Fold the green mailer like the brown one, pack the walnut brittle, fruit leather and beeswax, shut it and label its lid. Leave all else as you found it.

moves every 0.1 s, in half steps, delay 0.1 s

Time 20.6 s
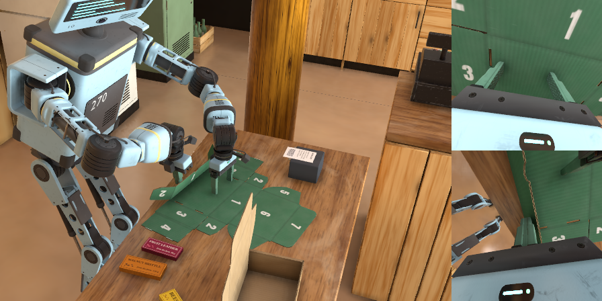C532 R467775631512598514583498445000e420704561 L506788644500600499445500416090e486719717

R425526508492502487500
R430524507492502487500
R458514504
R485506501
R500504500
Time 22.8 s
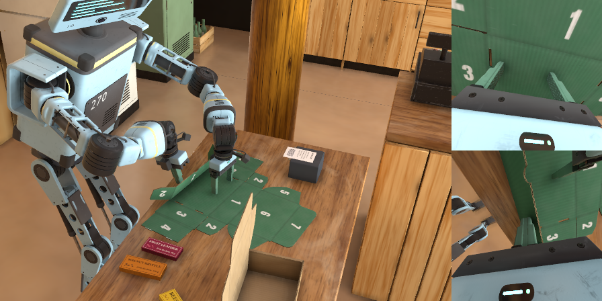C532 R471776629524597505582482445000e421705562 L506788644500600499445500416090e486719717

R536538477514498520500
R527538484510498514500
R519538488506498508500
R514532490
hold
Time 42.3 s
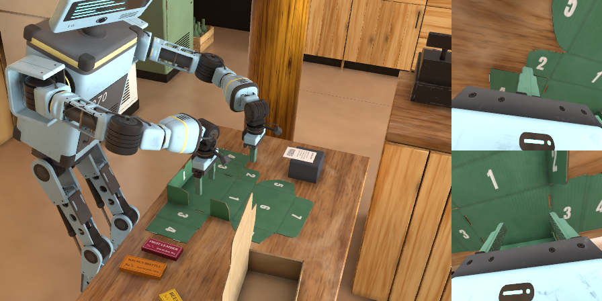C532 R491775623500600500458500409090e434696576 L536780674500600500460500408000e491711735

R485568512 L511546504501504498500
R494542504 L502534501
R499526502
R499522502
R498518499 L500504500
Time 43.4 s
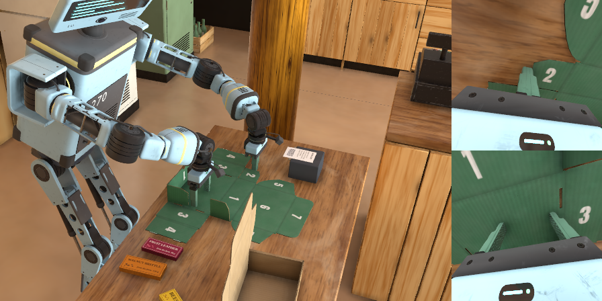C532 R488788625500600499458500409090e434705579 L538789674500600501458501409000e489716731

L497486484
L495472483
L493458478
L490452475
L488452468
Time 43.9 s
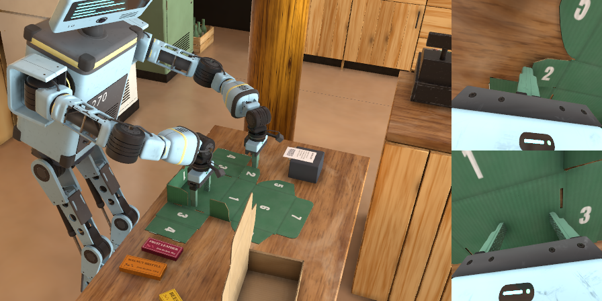C532 R488788625500600499458500409090e434705579 L537784673501600501459502409000e490714731

L485458465
L481466457494500504500
L480476453492500506500
L478492448490500505500e498496480
L478506448490502503500
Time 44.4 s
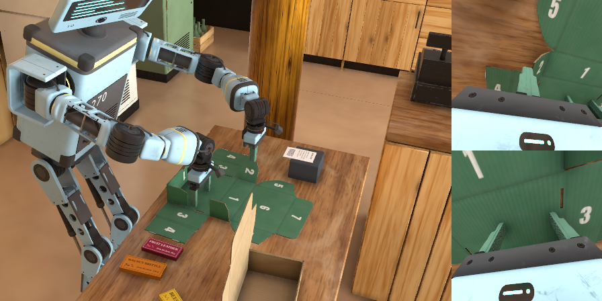C532 R488788625500600499458500409090e434705579 L534773665499600499459498409000e491710729

L481510451490500503500
L480518455492500506500
L480522455490500505500
L484524456490500505500
L487532464490500505500
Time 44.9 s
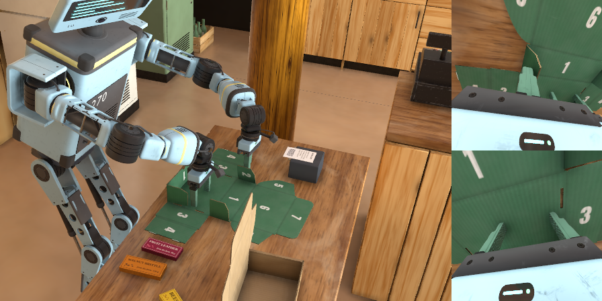C532 R488788625500600499458500409090e434705579 L528776652495599490458489410000e489712722

L488540468492500504500
L493546478495500502500
L495546485
L498530493
L503506499
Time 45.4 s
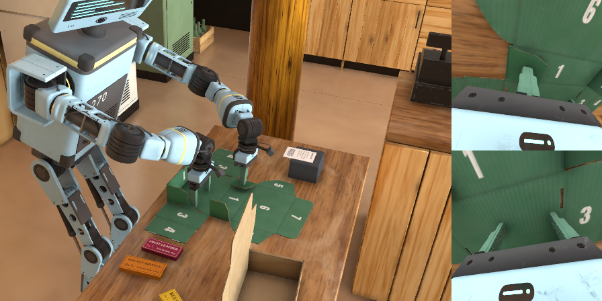C532 R488788625500600499458500409090e434705579 L525786645492598484459482411000e486718716

L506476506
L512446513e520472528
L517426517e522460529
L517426519503500499519
L519438519508500496500
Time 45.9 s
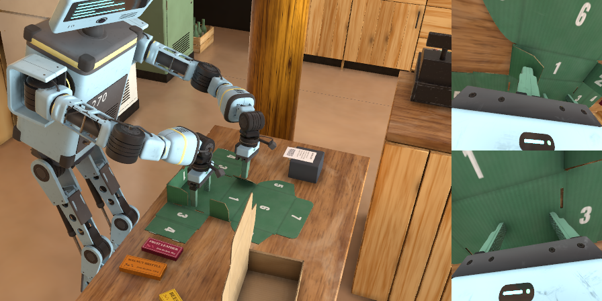C532 R488788625500600499458500409090e434705579 L526777647493598484459483411000e489713720

L521454520515500495537
L521468520520500492500
L519482517520500492512
L513512511513500494500
L509536505507500498500
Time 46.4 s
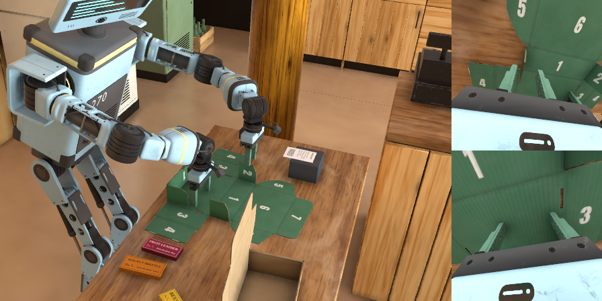C532 R488788625500600499458500409090e434705579 L531765652499600497458497409040e490705719

L504552501
L503552499
L502534501
hold
hold
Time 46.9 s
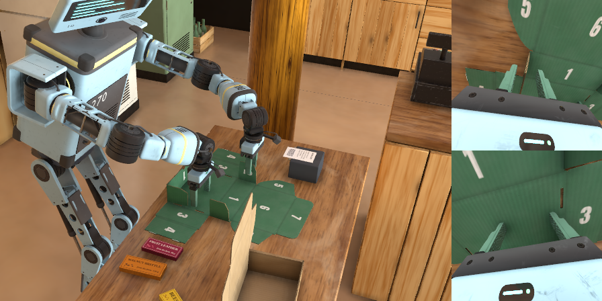C532 R488788625500600499458500409090e434705579 L532776653499600500458500409040e488710716

L500502500500500500494
hold
L503502499500500500494
hold
L503502499500500500494
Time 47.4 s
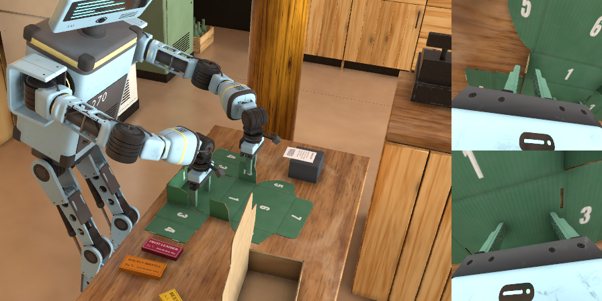C532 R488788625500600499458500409090e434705579 L532776653500600500458500409028e488710716

hold
L500502500500500500494
hold
L502502501500500500494
hold
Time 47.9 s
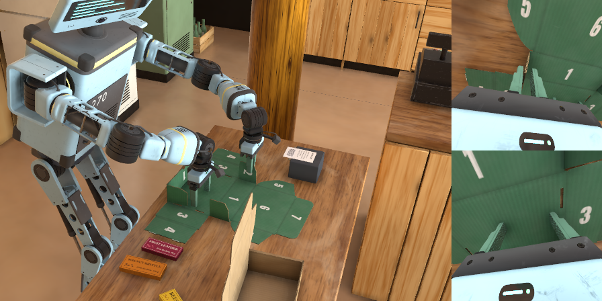C532 R488788625500600499458500409090e434705579 L532776653500600500458500409016e488710716

L503502499500500500497
hold
L503502499500500500497
hold
hold
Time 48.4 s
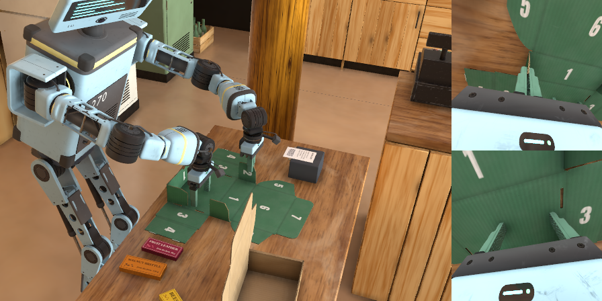C532 R488788625500600499458500409090e434705579 L532776653500600500458500409002e488710716

hold
L501500503
L488490509502500501504
L473480516503500503500
L460476518504500508500e511488534
R499520496 L454478518505502510504
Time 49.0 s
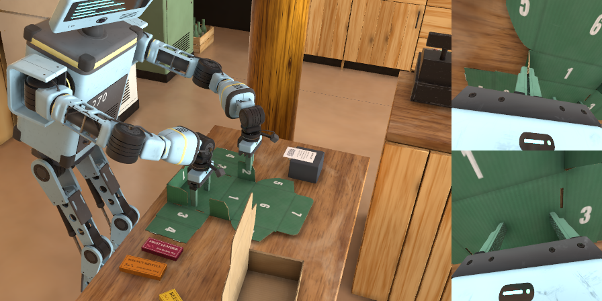C532 R488788625500600500459500409090e434704579 L530774655501600499459500409003e490710721

L452484517505504510500
L450492516503504510500
L449500518503504510500
L450504516503504510500
L450514516503504510504
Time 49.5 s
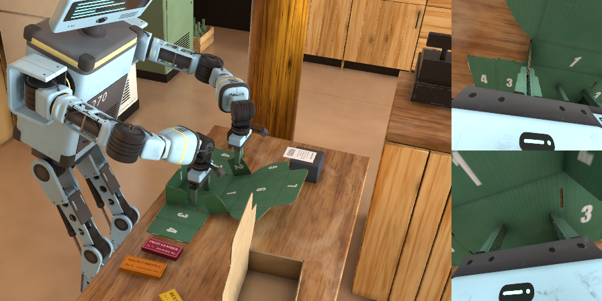C532 R488788626500600499459500409089e434705579 L519771660498600501460500408004e491710730

L452524517505504510500
L452534517505504510500
L456546516505504510500
L466558513506504508504
L477566511
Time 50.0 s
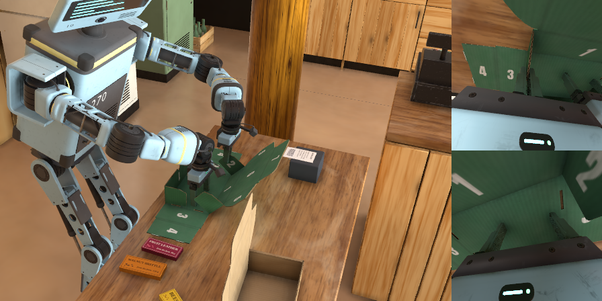C532 R488788625500600499459500409090e434705579 L509773664493600502460499408005e490713736

L489568507503504503500
L495568507e491522495
L498572506e493522491
L501564504
L501550503
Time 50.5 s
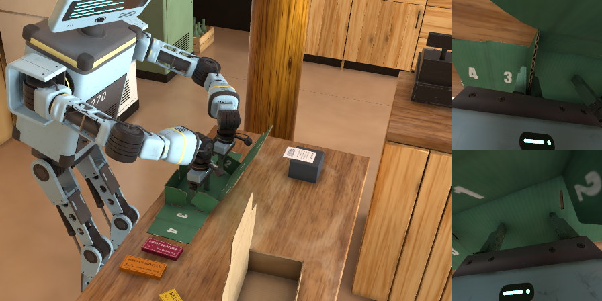C532 R488788625501600499459500409090e434705579 L505784665491600502460498409004e489718737

hold
L502526501
L502526501506504502504
R501514496502500501481
R501486496502498501500
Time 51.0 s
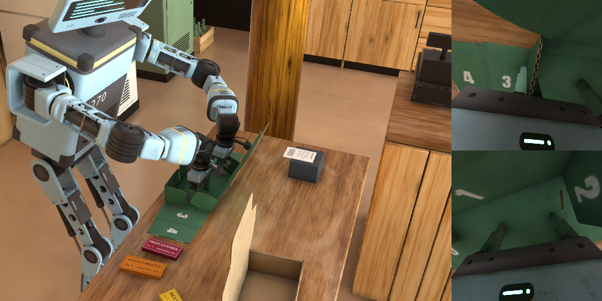C532 R488788625501600499459500409090e434705579 L505788666492600502460499409004e488719737

R501456496502494501467
R506428496500492500500e499452485
R501424496500492500476e499448485 L499524504
R503428492500492500500
R502436484499494502477
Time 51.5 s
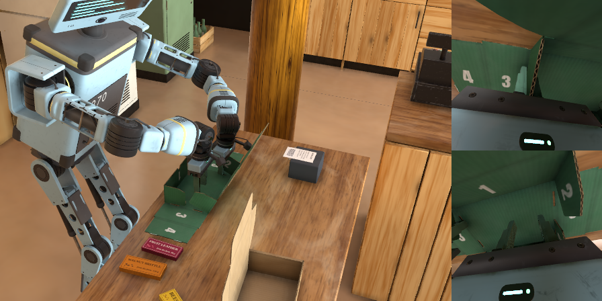C532 R487775625501600500464500407038e434697575 L505788665492600502459499409003e488719737

R500450458499496502500
R497472429502496501481
R495488411502498501500
R497496412e462490457
R498500444
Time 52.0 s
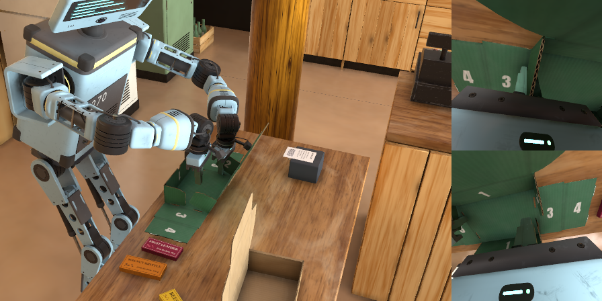C532 R486763611501600500467500405000e427691566 L505788665492600502459499409003e488719737

R502502477
hold
hold
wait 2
R504502499
R504504499
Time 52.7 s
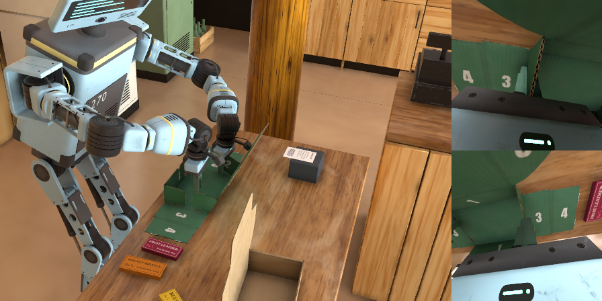C532 R485763604500600500467500405000e424690563 L505788665492600502459499409003e488719737

R504504499
hold
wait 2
R500510500
R499518502500502500500
R497522501499504502500
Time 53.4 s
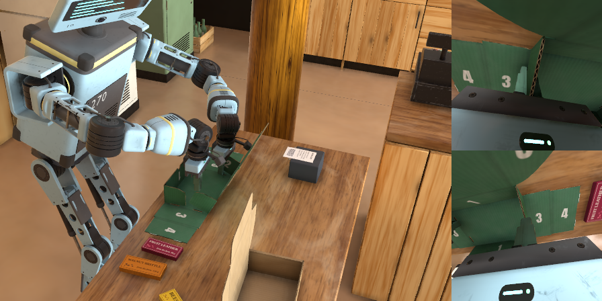C532 R486764604500600500467500405000e424690563 L505788665492600502459499409003e488719737

R499520502 L499524504505502504511
R500514500500502500500
hold
hold
L500520506
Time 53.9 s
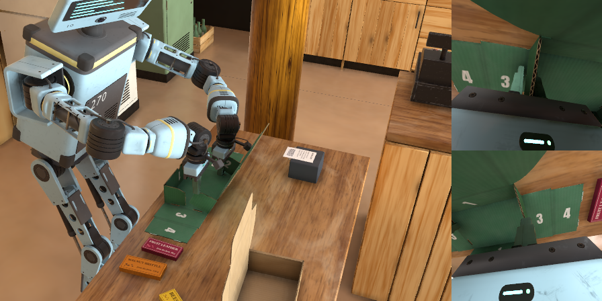C532 R485767604501600500465500406000e424692563 L505788665492600503459499409014e488719736

L501508504504492506500
R500508500 L501494503502484505500
R492512504499500497500 L497492503
R483516507496500492500 L490494505501496503500
R478520507497500490500 L485496505
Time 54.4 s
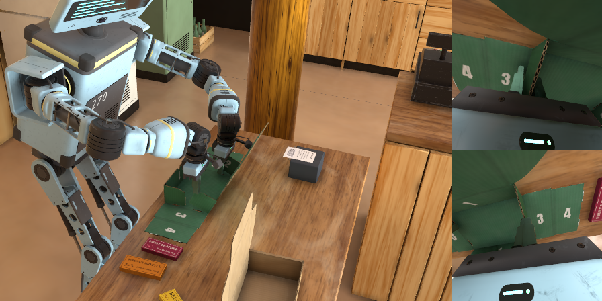C532 R485767605503600499465500406000e424692562 L505787665491600503465499406014e488719737

R479522505497500490500 L485498505
R479524505497500490500 L486498504
R479526505497500490500 L485500505
R482528504497500490500e494504494 L485498505
R484526503497500490500 L488498504
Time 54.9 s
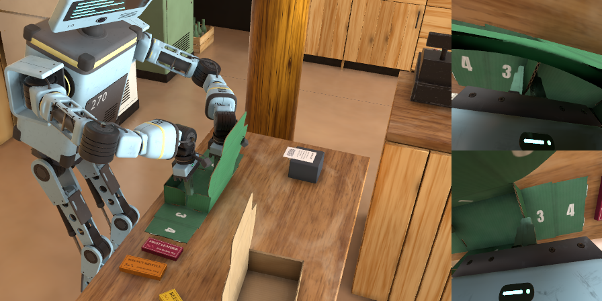C532 R479770607513599495465500406000e420692559 L501785667490599503465500406014e488719739

R491518501498500495500 L493500502
hold
R500508500
L500502500500500500495
hold
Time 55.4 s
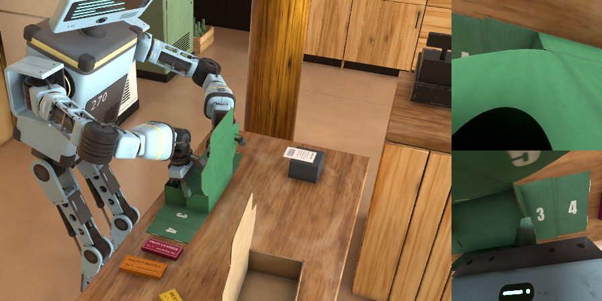C532 R478773608517598494465500406000e420692558 L499785667490599503465500406014e488719740

L502502501500500500496
L502502501500500500497
hold
L500502500500500500497
hold
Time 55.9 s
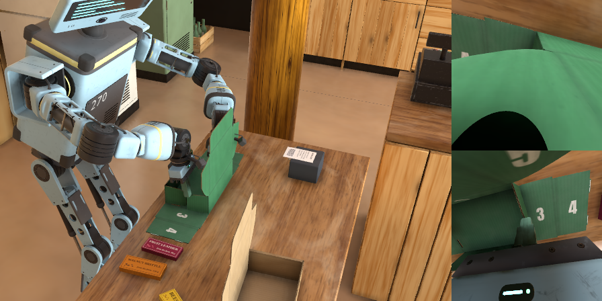C532 R478773608517598494465500406000e420692558 L499785667490599503465500406003e488719740

hold
L500504500500500500504
L500514500
L500524500
L500534500
R501506498 L500544500
L499542502
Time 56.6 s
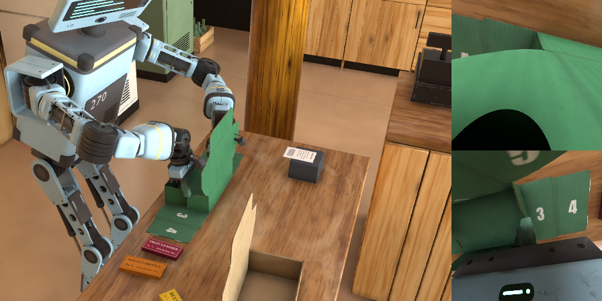C532 R477773608517598494465500406000e420693559 L499786667491600503465500406003e488719740

L499530502501500503500
hold
hold
R493472491
R484442480
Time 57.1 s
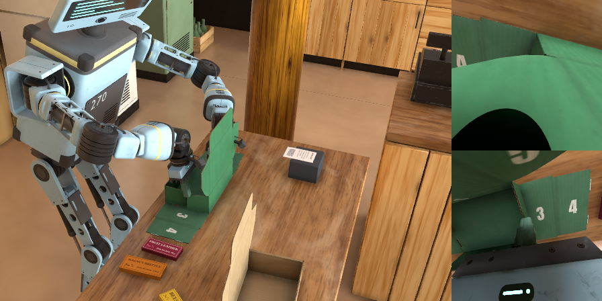C532 R477773608516598494465500406000e420693558 L499788667491600503465500406003e488720740

R475442449502500507500
R465468420504500514500
R462490402507500517500e433486455
R464502398507500517500e437492463
R468524404505500515500e447506471
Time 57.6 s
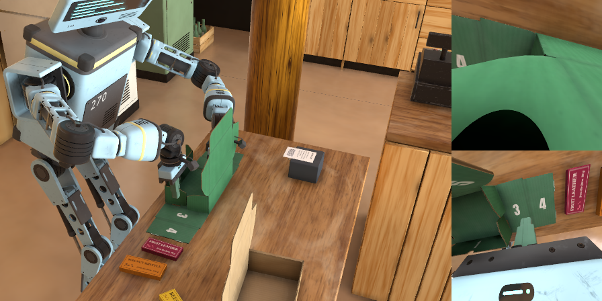C532 R469763592509600497465500406000e407687549 L499788667491600503465500406003e488720740

R474548412502500511500e459518479
R482576430502500507500e476532490
R494588445e490538499
R497588461e501538503
R500570475
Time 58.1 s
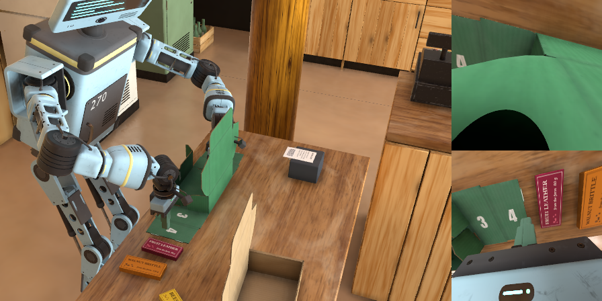C532 R462779570500600500465500406000e397692544 L499788667491600503465500406003e488720740

R501550485
R502532494
R503518499
hold
hold
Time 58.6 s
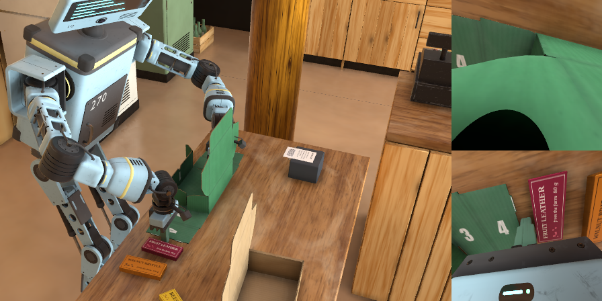C532 R462789568501600500465500406000e398698545 L499788667491600503465500406003e488721740

R506504502 L499524502497500503490
R508502503 L499524502494500504500
R509500503 L499524502494500504500
R511498504
R508496507
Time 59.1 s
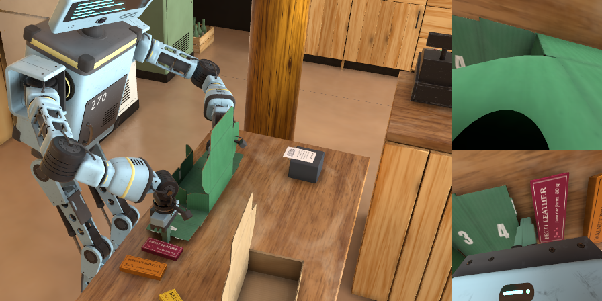C532 R463788568500600500465500406000e399698545 L499788667490599500465496406002e488721741

R507494511
R505482510
R506466508
R508454513 L499524502501500503500
R509448516
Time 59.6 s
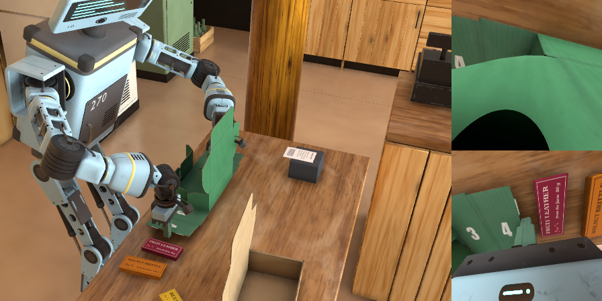C532 R463783570500600499465499406000e399696545 L499788667490599500465496406002e488721742

R513444524501500498500e503470499 L499524502504500501500
R517440531498500493500e504466501 L499524502504500499500
R522440540497500490500 L499524502504500499500
R525440545496500486500 L499524502504500499500
R527444550494500481500
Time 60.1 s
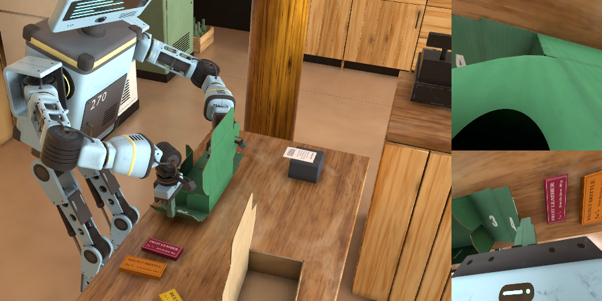C532 R467768578506600498465500406000e399689545 L499788667490599503466499406002e487720740

R530448555493500478500 L499526504
R532458560493500476500
R534468565492500474500e532484518
R536478568490500473500e541488523
R535488569490500473510e546498527
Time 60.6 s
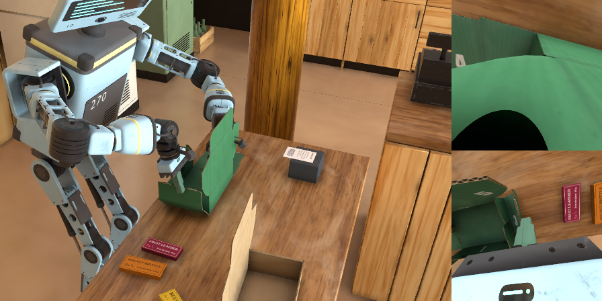C532 R474755593527596490465500406000e404684547 L500788667491600503466499406002e487720740

R532494566491500471507e545508529
R528500559494500475525e539512527
R520508539500498481500
R512514519505498487537
R506520508507498492500
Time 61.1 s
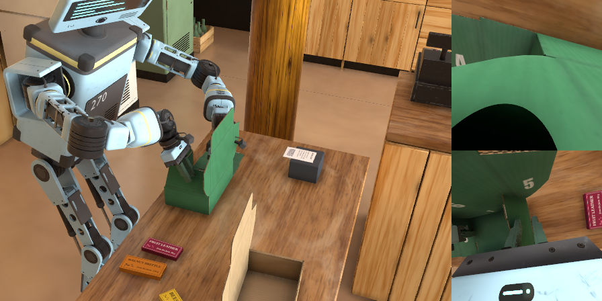C532 R481755607547587485466503406029e414686554 L500788667491600503466499406002e488721740

R506522506510496495529
R505530504511496498500
R506536502512496496526
R504550499514496496500
R504558501517494495495e480536491
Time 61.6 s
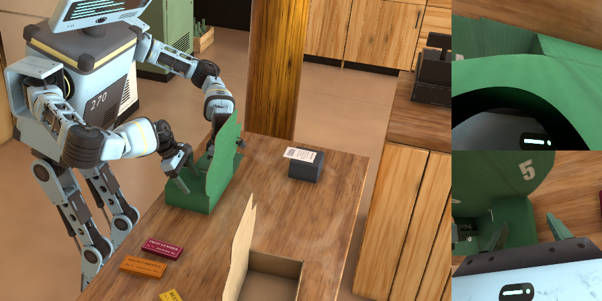C532 R481762608552585494468513406084e411692552 L500788667491600503466500406002e488721740

R506558513511496498500e499532504
R509554522502500501478 L498522506
R509552522494502504500 L499514504502502505500
R504556512489502507487 L499506504504502508500
R499556502483504507500 L499498502503500510500
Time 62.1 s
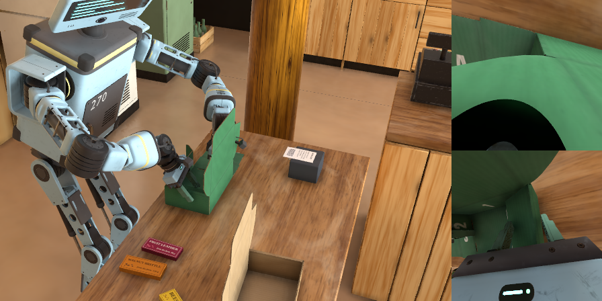C532 R483775612553585499470517406051e412700554 L500788667490599503465500406002e488720739

R496550499480506508479 L498490499503500510500
R491534490480506508500e527508524 L498492499502500507500
R488516492487502508474
R486510485492502506500
R489506488
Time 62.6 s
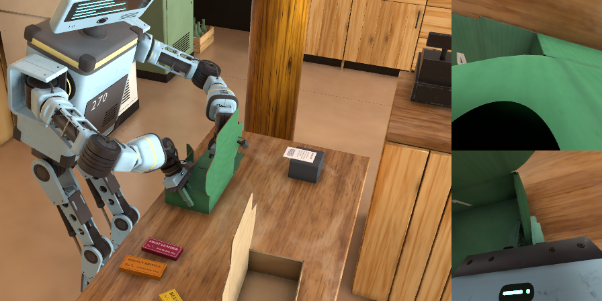C532 R482783609547586482465500406013e419704560 L500786668485599505466500406002e488720738

R493502489
R498500495 L501498498
R499498497499500502497
R498498499499500502497
R498498499
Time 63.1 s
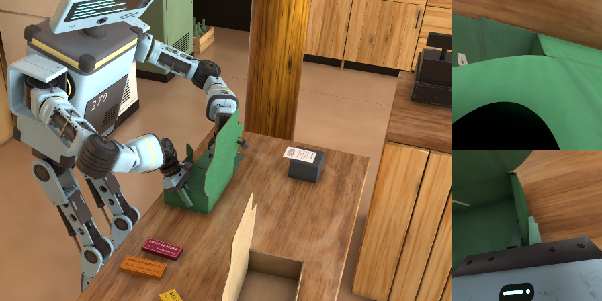C532 R481782608547586482464500407010e418704559 L500786667485599506465500406002e488720738

R498498499
hold
hold
hold
hold
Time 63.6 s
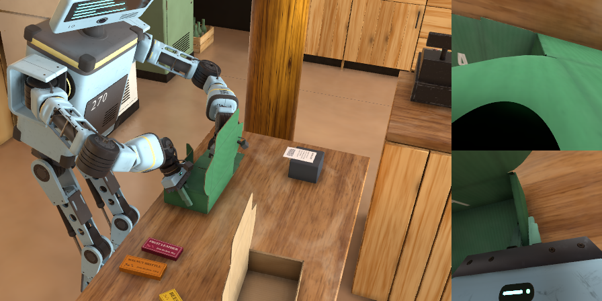C532 R481782608547586481464499407009e418703559 L500786667484599505465499406002e488720738

hold
R500508500
R500516500
R498520499
R496524499
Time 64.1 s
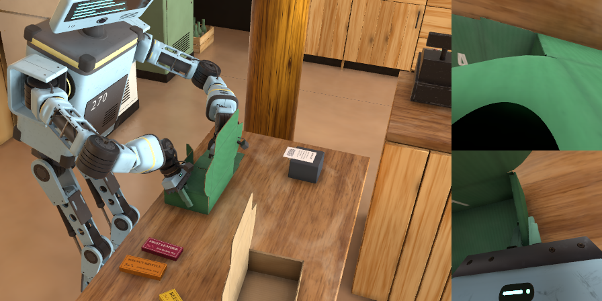C532 R481783608547586482464500407009e418704559 L500786667485599506465500406002e488720738

R496532499
R496538499
R496536499
hold
hold
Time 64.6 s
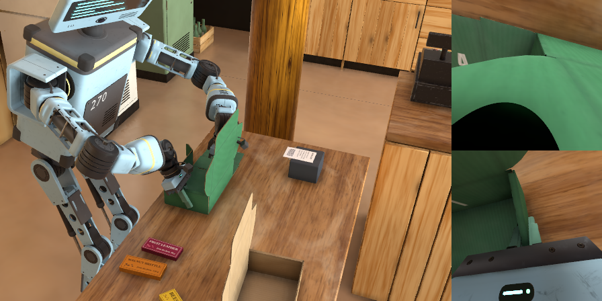C532 R481784608547586482464500407009e418705559 L499786667485599506465500406002e488720738

hold
R498536499
R498542499
Re502516507
R499538497501498498497
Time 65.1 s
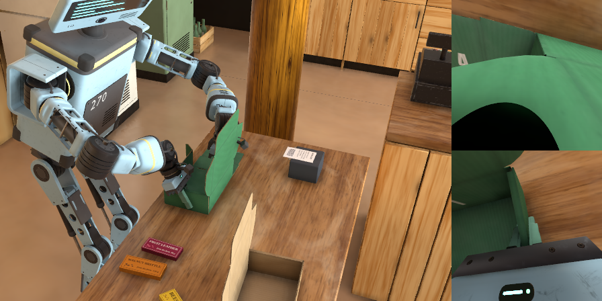C532 R481785608546587482464500407010e418705559 L499786667484599506466500406002e488720738

hold
hold
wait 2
R499530497499500497495
R499526497 L503498497498500499519
L501498496
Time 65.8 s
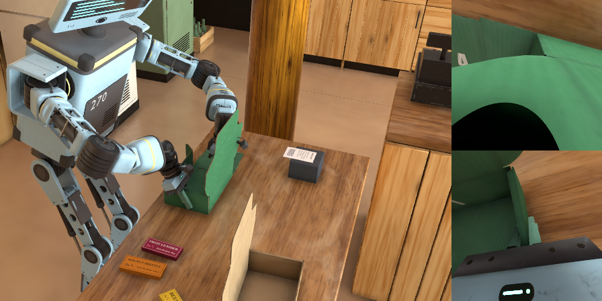C532 R481785608546587483465500406009e418705559 L499786667484599506466500406002e488720738

L499490497498500499519
R499524497 L496462501498500493500e507476515
L496430501496500486500e514462526
L493412502495500483500e515458531
L483412507495502483493e510462531
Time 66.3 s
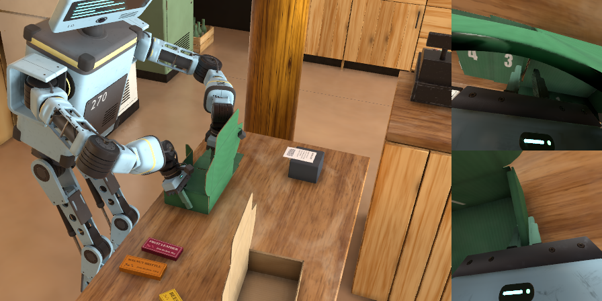C532 R481785608546587482465500407009e418705560 L498776667492600503466500406024e489716741

L459432521496502488500e503472539
L429462539498500493485
L411488549
L406498552500500500493
L407512548
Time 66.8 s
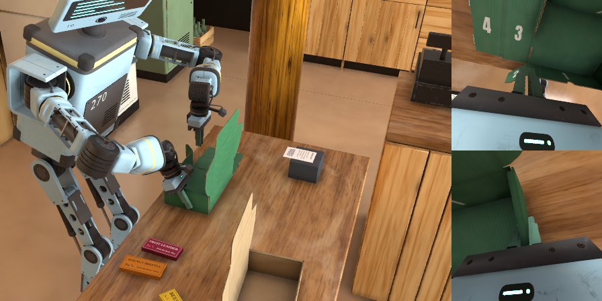C532 R481785608546587482465500407009e418705560 L481763676501600500465500406001e490710752

L417528543
L448556528e486528521
L482576515e486530514
L518566515e486518523
L543540522
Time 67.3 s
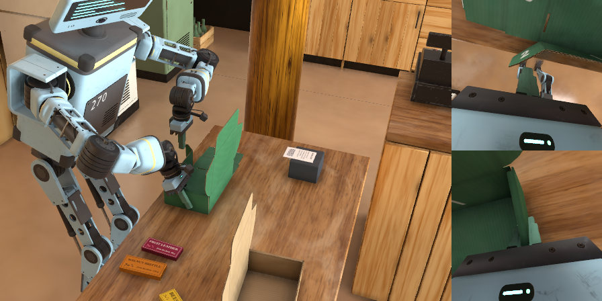C532 R481785608546587482465500407009e418705559 L467775685500600500465500406000e486717759

L564518516
L573508502
L571504478
L563504460
L546500442
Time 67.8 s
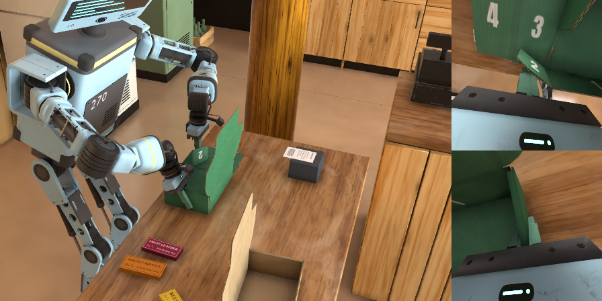C532 R481785608546587482464500407009e418705560 L484778685500600500465500406000e485716763

L527500429
L503500425e513504426
L483500428e509504431
L467500442
L459502460
